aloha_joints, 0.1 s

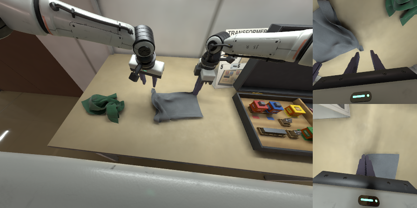R joints 100 25 -116 74 -74 73 -46, 554 -171 834, -1 0 -100, -100 0 1, 2. L joints 111 20 -117 97 87 -65 -114, 543 84 889, 35 3 -94, 18 98 10, 44. Torso joints 310. Base. Head 6 54. Camera 142 7 1269, 58 6 -81, 10 -100 0
[1.936, 0.352, -2.045, 1.689, 1.510, -1.132, -1.991, 0.34, 1.751, 0.441, -2.022, 1.284, -1.290, 1.269, -0.809, 0.02, 0.310, 0.000, 0.000, 0.000, 0.100, 0.950]

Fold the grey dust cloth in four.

[1.937, 0.349, -2.031, 1.658, 1.564, -1.157, -1.902, 0.34, 1.752, 0.441, -2.022, 1.284, -1.290, 1.269, -0.807, 0.00, 0.309, 0.000, 0.000, 0.000, 0.100, 0.950]
